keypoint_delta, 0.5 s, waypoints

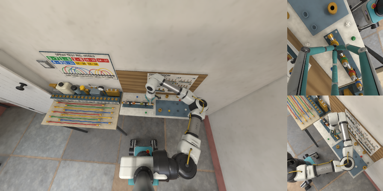R 58 884 405, 0 100 0, -90 0 -44, 7, tips 0 -10 198, 9 5 198, -9 4 198. Base. Camera 980, 0 88 47, 100 0 0

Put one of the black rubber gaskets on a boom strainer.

R500504500496499498504499502t500514495i481490492m520490491 B500500500
